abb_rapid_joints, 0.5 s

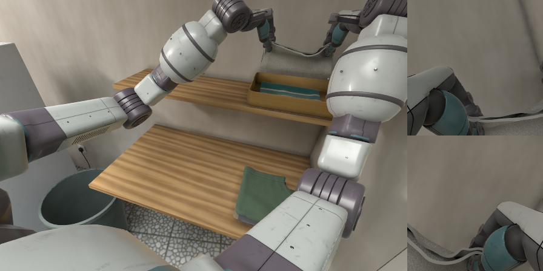R joints 87 16 -6 81 34 -77 -3, 963 -234 1380, 50 21 -84, 82 22 54, 0, tips 21 46 155, 30 67 155, 6 66 155. L joints 92 13 -39 91 16 -76 52, 920 -39 1383, 57 -27 -78, -82 -10 -56, 0, tips 21 -42 155, 30 -62 155, 6 -63 154. Torso joints 501. Base. Camera 122 -246 1504, 70 43 -57, 53 -85 2
T_ROB_R: MoveAbsJ [86.6,16.0,-6.2,80.7,33.6,-76.8,-3.4], vmax, fine, tool0;
T_ROB_R: g_MoveTo 0.0;
T_ROB_R: Set_thumb [21.3,46.3,154.5];
T_ROB_R: Set_index [29.6,66.7,155.0];
T_ROB_R: Set_middle [6.1,65.8,154.8];
T_ROB_L: MoveAbsJ [91.9,12.7,-39.1,90.8,16.1,-76.1,51.6], vmax, fine, tool0;
T_ROB_L: g_MoveTo 0.0;
T_ROB_L: Set_thumb [21.0,-42.1,154.8];
T_ROB_L: Set_index [30.4,-61.7,154.6];
T_ROB_L: Set_middle [5.9,-63.1,154.3];
Set_torso [501.0];
Set_base [0.0,0.0,0.0];

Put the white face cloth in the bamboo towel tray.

T_ROB_R: MoveAbsJ [90.0,14.5,-7.6,68.9,33.4,-71.7,-7.3], vmax, fine, tool0;
T_ROB_R: Set_thumb [23.5,73.2,144.6];
T_ROB_R: Set_index [29.0,51.2,148.7];
T_ROB_R: Set_middle [6.4,57.0,151.2];
T_ROB_L: MoveAbsJ [92.7,10.6,-39.2,80.9,17.2,-69.8,49.5], vmax, fine, tool0;
T_ROB_L: Set_thumb [24.2,-71.0,144.8];
T_ROB_L: Set_index [28.9,-47.3,148.7];
T_ROB_L: Set_middle [6.4,-56.4,151.3];
Set_torso [502.0];
Set_base [-0.2,0.0,0.0];
